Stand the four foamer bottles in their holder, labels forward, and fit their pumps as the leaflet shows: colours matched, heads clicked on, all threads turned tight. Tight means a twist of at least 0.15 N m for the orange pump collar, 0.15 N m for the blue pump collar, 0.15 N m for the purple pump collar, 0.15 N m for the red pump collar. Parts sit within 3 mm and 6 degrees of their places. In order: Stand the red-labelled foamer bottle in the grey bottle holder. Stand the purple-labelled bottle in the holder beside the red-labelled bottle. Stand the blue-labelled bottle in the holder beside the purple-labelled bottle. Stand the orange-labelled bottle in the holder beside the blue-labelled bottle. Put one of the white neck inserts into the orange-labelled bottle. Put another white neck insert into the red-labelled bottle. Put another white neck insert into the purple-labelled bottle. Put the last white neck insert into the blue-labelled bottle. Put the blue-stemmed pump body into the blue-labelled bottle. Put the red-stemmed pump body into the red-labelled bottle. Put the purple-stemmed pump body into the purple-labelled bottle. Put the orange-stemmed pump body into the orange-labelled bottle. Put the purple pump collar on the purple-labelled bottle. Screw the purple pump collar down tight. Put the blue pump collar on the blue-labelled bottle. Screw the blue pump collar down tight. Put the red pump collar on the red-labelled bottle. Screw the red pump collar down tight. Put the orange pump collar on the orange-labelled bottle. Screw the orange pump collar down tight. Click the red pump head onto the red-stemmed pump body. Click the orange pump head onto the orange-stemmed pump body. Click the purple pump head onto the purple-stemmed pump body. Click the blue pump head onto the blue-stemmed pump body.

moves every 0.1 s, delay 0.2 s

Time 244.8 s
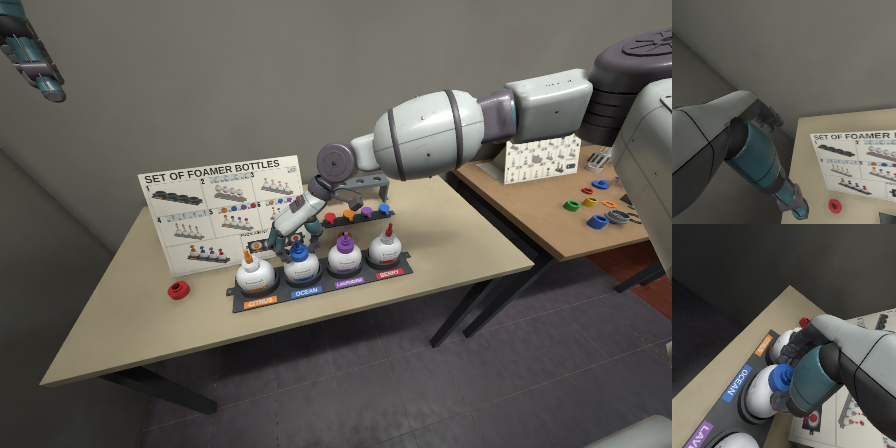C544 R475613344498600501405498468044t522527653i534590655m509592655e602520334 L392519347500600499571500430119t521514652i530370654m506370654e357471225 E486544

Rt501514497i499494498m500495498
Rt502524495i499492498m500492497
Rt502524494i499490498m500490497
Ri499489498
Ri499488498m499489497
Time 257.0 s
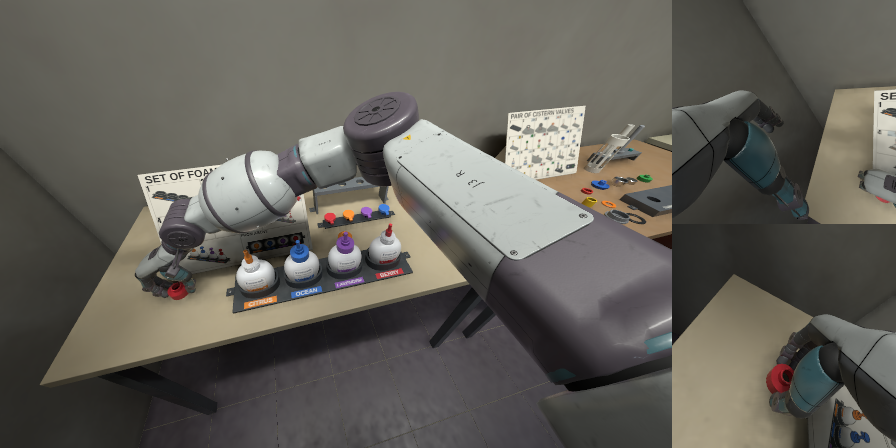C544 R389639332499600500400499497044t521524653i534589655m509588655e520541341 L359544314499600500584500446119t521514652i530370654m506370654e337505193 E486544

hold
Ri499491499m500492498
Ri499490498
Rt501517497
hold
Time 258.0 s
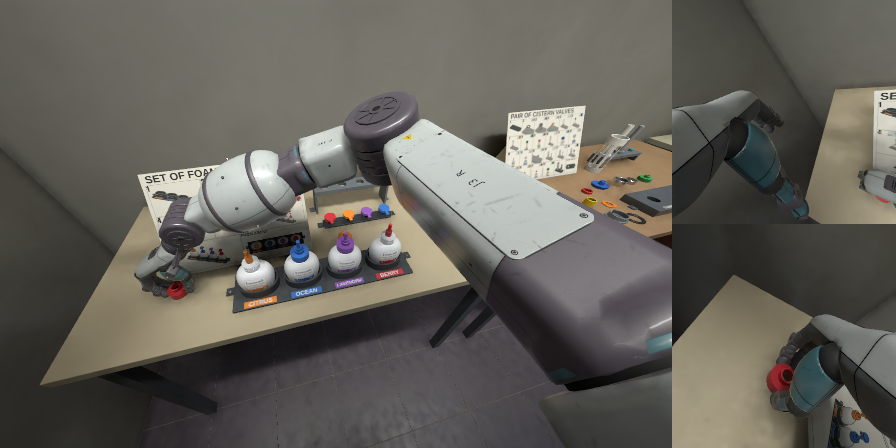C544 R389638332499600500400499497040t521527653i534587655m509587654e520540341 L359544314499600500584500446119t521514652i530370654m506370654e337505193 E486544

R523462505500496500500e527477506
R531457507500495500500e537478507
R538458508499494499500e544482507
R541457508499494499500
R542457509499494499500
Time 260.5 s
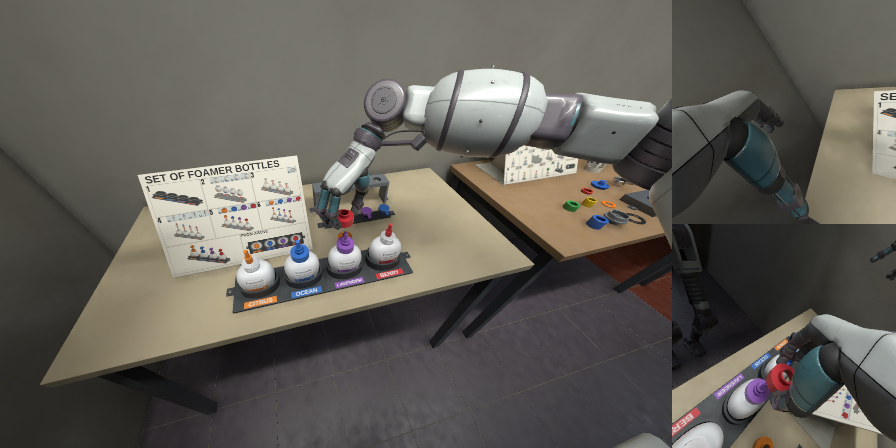C544 R507591354498600501419499441040t522527653i534587655m509587654e624535323 L359544314500600500584500446119t521514652i530370654m506370654e337505193 E486544

R554502511499492499500e520503483
R544504509499494498500e516503486
R532506507500495498500e511502490
R518510504e503502497
R508508502
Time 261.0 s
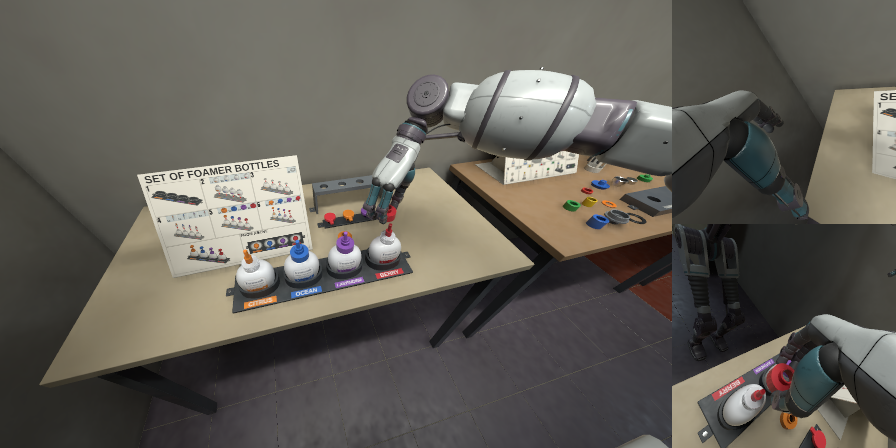C544 R533592359498600501428499431040t522527653i534587655m509587654e636536313 L359543314499600500584500446119t521514652i530370654m506370654e337505193 E486544

hold
hold
hold
R500504500
R500509500
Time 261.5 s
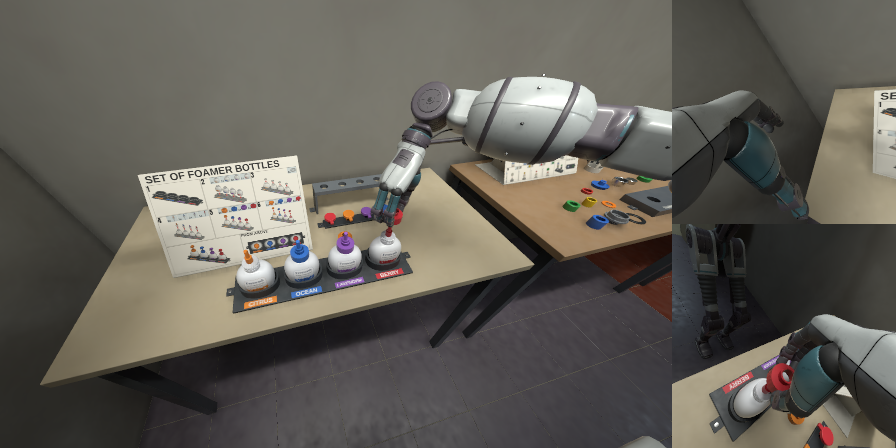C544 R536595360499600501429500430040t522527653i534587655m509587654e638537312 L359544314499600500584500446119t521514652i530370654m506370654e337505193 E486544

R499517500499500499500
R499522500
R499526500
R500525500500500499500e498505502
R500519500
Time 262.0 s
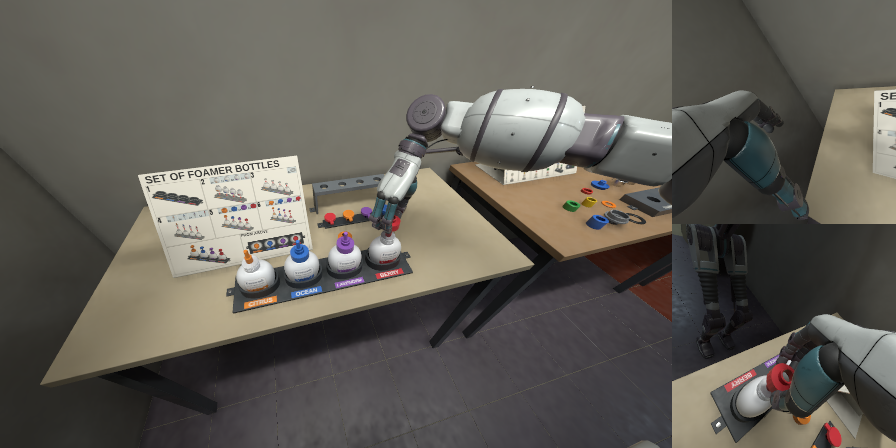C544 R536602360500600500429500430040t522527653i534587655m509587654e637540313 L359544314499600500584500446119t521514652i530370654m506370654e337505193 E486544

R501514500
R500510500
R500508500
R500505500
R500505501
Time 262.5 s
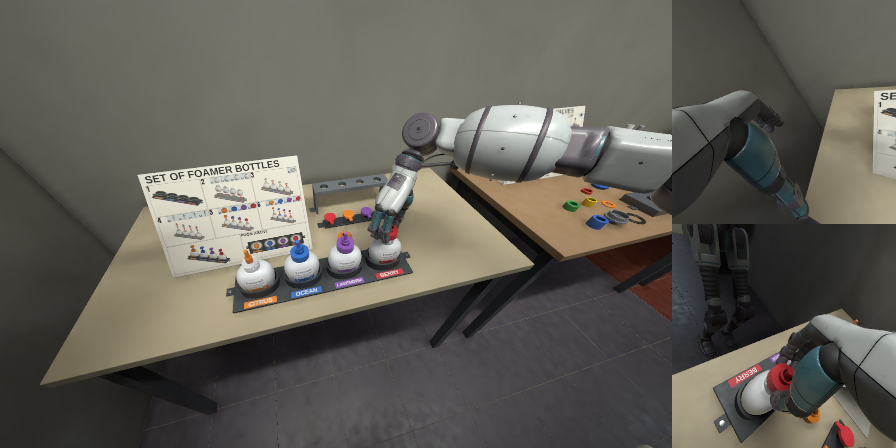C544 R536610360501600500429501430040t522527653i534587654m509587654e636542313 L359544314499600500584500446119t521514652i530370654m506370654e337505193 E486544

R500505501
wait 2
R501503501
R501501501
R501498501
R501497500
R501498500501500500500
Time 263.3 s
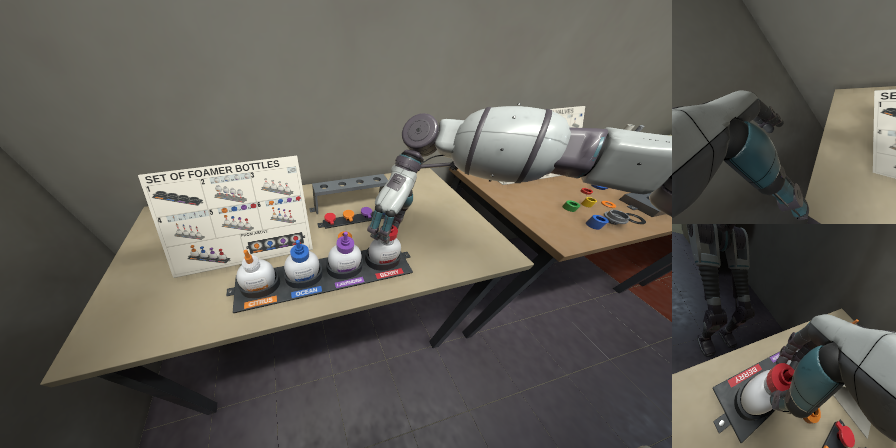C544 R536610360501600500429501430040t522527653i534587654m509587654e636543314 L359544314499600500584500446119t521514652i530370654m506370654e337505194 E486544

R500500500
R500503500501500500500
R500505500
R500506500
R500506500
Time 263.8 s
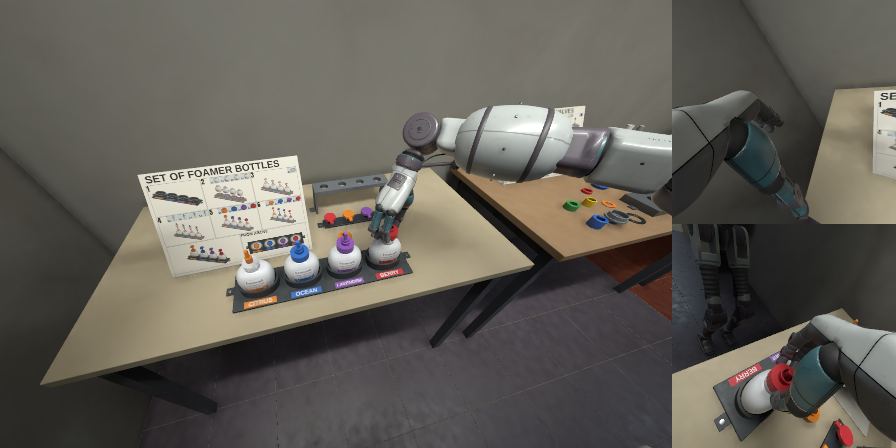C544 R536610360501600501429501430040t522527653i534587654m509587654e636542313 L359544314499600500584500446119t521514652i530370654m506370654e337505193 E486544

hold
hold
hold
R501504500
R501502500t503518496i499492498m500493498
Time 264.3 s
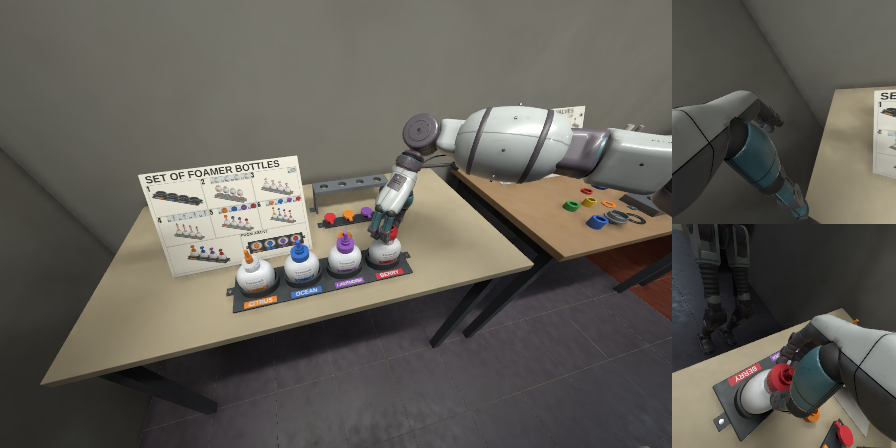C544 R536610360501600501429501430040t522527653i534587654m509587654e636543313 L359544314499600500584500446119t521514652i530370654m506370654e337505194 E486544

R501499500
R501497500500500499500
R500498500499500498500
R500500500499500498500
R500503500
R500505500
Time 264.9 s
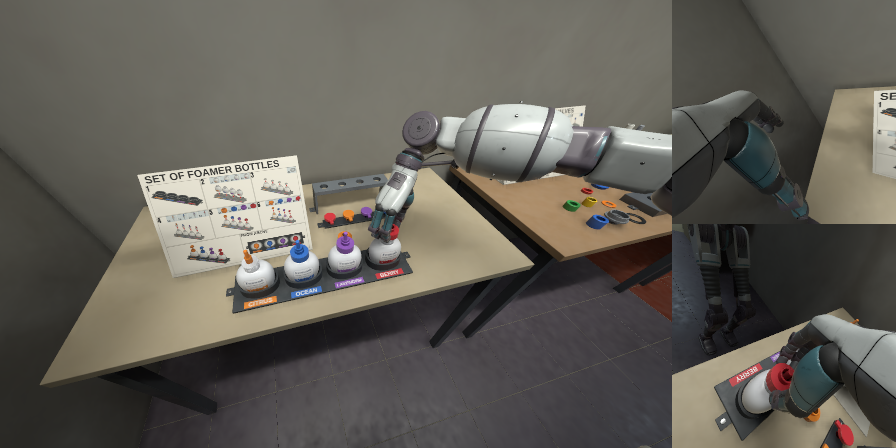C544 R536609360502600500429502430040t523527653i534588654m509587654e636542313 L359544314499600500584500446119t521514652i530370654m506370654e337505193 E486544

R500506500
hold
R501505501
hold
Rt500518497
hold
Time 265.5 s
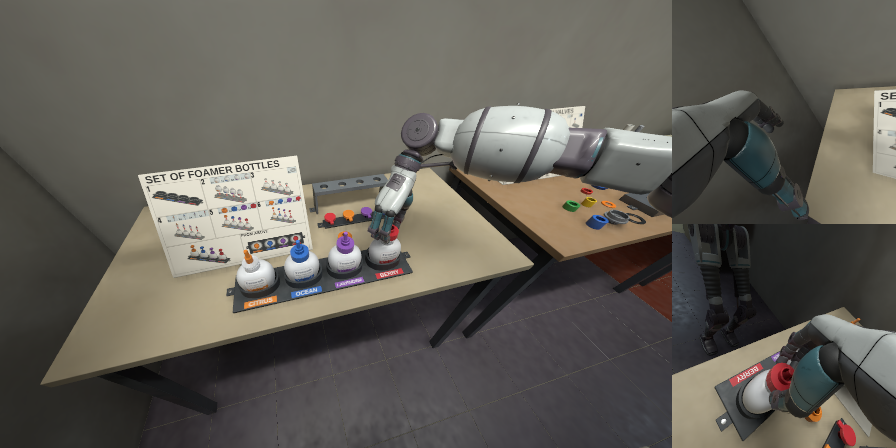C544 R536610360503600500429502430040t523527653i534588654m509587654e636543314 L359544314499600500584500446119t521514652i530370654m506370654e337505194 E486544

hold
R500503500
R500501500e499496501
R500498501499500499500
R500496501
R499498501499500499500
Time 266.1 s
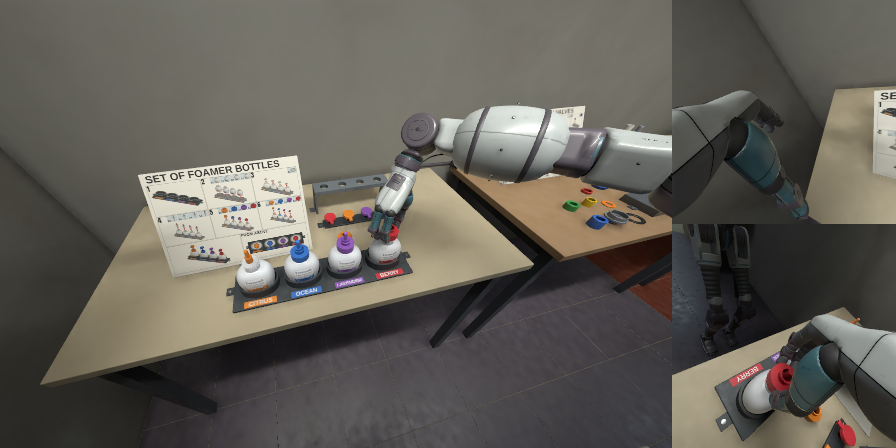C544 R536610360503600500429502430040t523527653i534588654m509587654e636542314 L359544314499600500584500446119t521514652i530370654m506370654e337505193 E486544

R499500501499500499500
R499504501
R499506501
R500506500
R501506500
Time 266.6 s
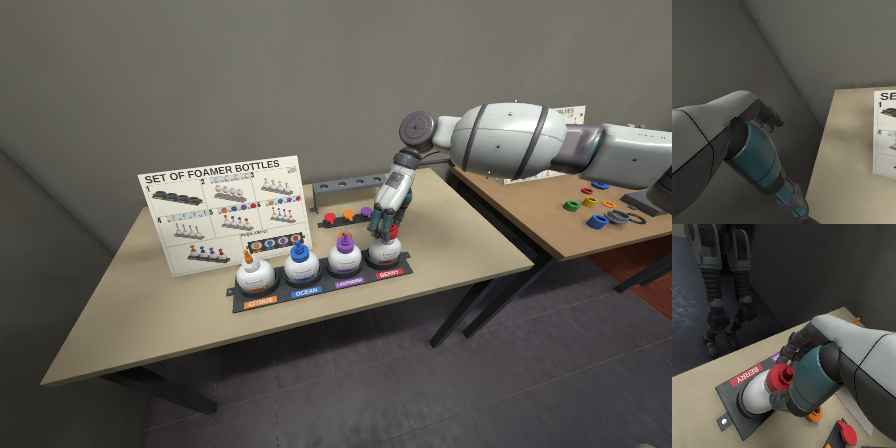C544 R536610360504600498429502430040t522527653i534588654m509587654e634542315 L359544314499600500584500446119t521514652i530370654m506370654e337505193 E486544

hold
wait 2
R500503500
R500501500
R500498500500500499500
R501496500
